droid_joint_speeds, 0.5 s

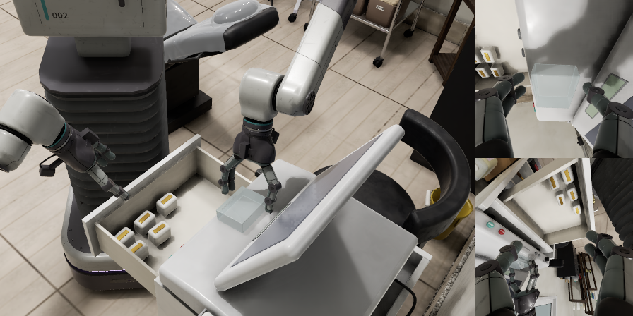R joints 77 29 -80 90 -83 69 33, 472 62 960, -15 50 -85, -93 -37 -6, 100, tips 0 -59 146, 12 58 147, -12 58 147. L joints -36 117 21 110 -88 42 82, 521 343 938, 35 -8 -93, 68 70 20, 91, tips 0 55 146, 12 -53 147, -12 -53 147. Torso joints 273. Camera 1142 204 1724, -68 12 -73, 10 99 7

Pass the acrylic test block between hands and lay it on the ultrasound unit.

[0.00, 0.00, 0.00, 0.00, 0.00, 0.00, 0.00, 0.21, 0.000, 0.000, 0.000, 0.000, 0.000, 0.000, 0.000, 0.000, 0.000, 0.62, -0.25, -0.12, 0.35, 0.00, 0.47, 0.08, 0.25, 0.000, 0.000, 0.000, 0.000, 0.000, 0.000, 0.000, 0.000, 0.000, -0.002]
